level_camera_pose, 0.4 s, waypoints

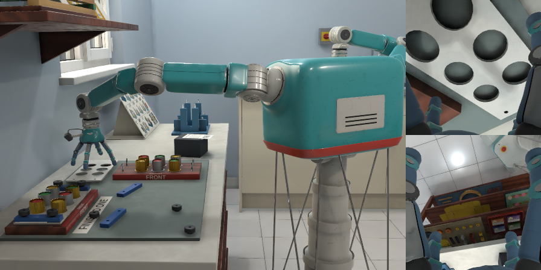R 543 200 1867, 0 100 0, -90 0 -43, 126, tips 0 -73 123, 72 0 123, 0 72 123, -72 0 123. L -392 410 1573, 0 100 0, -100 0 5, 126, tips 0 73 123, 94 0 109, 0 -72 123, -95 0 110. Base. Camera 457, 0 20 98, 100 2 0
R636550717500600500410500457126t500500500i500500500m500500500r500500500 L402603643500600500400500505126t500500500i500500500m500500500r500500500 B500500500

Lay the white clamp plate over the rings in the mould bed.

L402609643500600500400500505126t500499501i502500499r499500500
